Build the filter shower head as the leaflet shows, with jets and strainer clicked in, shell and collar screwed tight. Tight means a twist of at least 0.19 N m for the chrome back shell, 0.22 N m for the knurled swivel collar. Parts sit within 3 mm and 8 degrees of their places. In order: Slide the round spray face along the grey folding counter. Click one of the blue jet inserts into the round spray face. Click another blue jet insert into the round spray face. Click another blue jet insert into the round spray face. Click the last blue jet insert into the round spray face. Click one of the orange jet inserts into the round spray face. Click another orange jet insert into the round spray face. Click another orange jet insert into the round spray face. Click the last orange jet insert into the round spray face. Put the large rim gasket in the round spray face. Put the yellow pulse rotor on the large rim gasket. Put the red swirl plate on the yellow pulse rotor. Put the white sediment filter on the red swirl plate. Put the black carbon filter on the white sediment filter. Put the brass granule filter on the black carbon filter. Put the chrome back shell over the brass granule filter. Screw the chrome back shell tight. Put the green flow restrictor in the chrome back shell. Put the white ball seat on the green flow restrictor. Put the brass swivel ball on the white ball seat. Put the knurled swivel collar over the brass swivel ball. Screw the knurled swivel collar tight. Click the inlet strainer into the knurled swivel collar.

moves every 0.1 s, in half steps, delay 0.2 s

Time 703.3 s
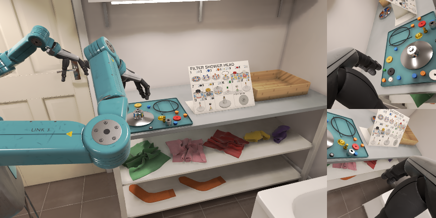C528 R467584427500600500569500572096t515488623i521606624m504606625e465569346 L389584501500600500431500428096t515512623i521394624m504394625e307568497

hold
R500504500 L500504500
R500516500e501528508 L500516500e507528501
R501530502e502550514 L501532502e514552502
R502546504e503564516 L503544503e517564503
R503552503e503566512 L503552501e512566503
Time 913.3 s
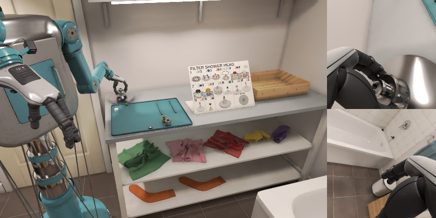C528 R439560344500600500588500452096t515488623i521606624m504606625e366558336 L418652609499600501415500447051t515488624i524422625m506422624e390606528

L500512496497522499500
hold
hold
Lt499469494m501512498
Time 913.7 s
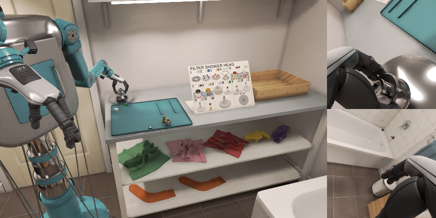C528 R439560344500600500588500452096t515488623i521606624m504606625e366558336 L418652609500600500402500480050t517487624i524422625m506422624e384602538

hold
L500514496500516500500
L500514496500534500500
L500514496498542501500
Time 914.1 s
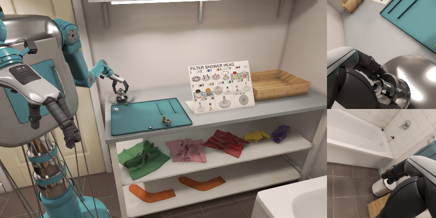C528 R439560344500600500588500452096t515488623i521606624m504606625e366558336 L418652609501600500402501481051t516487624i524422625m506422625e384601538

L500514496498540501500
L499514494498528501500t496469493
hold
L498514495498508501500t492469493
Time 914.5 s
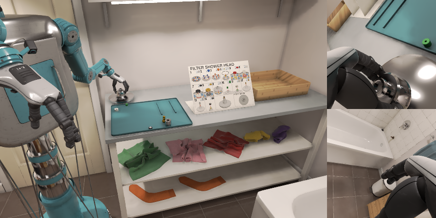C528 R439560344500600500588500452096t515488623i521606624m504606625e366558336 L418652609501600501400501507050t520487624i523421625m506423625e382597545

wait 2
Lt496481497i500509499m501507498
Lt499497500i500502500m500501500
Lt500501500i500499500m500499500
Lt499501500i500499500m500499500
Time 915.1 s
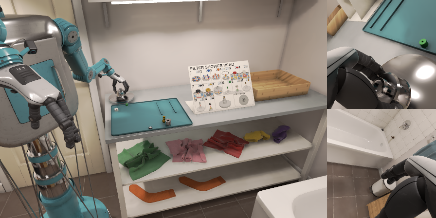C528 R439560344500600500588500452096t515488623i521606624m504606625e366558336 L418652609501600501400501509050t521487624i523421625m506423625e382596546

Lt500502500i500498500m500499500
Lt500502500i500498500m500498500
Lt499505500i500494500m500494500
Lt497503500i500496500m501493500
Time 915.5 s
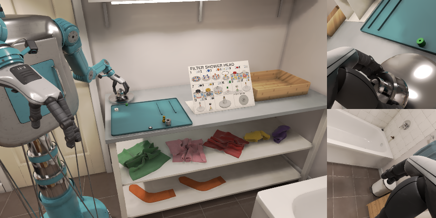C528 R439560345500600500588500452096t515488623i521606624m504606625e366558336 L418654609500600500401500511055t520490624i523419625m505420625e382596546

Lt496502500m501495500
Lt496500500i501500500m501499500
hold
Lt499499500
